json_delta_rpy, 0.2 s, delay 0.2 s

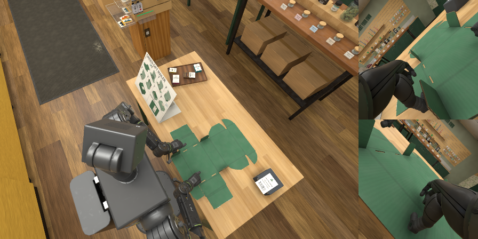R 325 -69 6, 20 4 -98, 96 19 20, 29, tips 13 11 91, 13 68 92, 5 37 62, -8 34 56, -18 33 50. L 328 130 57, 15 0 -99, -99 -1 -15, 29, tips 17 -11 91, 13 -68 91, 5 -37 62, -8 -34 56, -18 -33 50. Base. Camera 132 -170 1219, 23 38 -90, 87 -50 1

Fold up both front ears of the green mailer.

{"right": {"grip": 0.37}, "left": {"position": {"x": -0.2, "y": -13.2, "z": -11.5}, "rotation": {"roll": -0.1, "pitch": -0.5, "yaw": -1.9}, "thumb": {"thumb_x": -1.7, "thumb_y": 0.1, "thumb_z": 0.3}}}
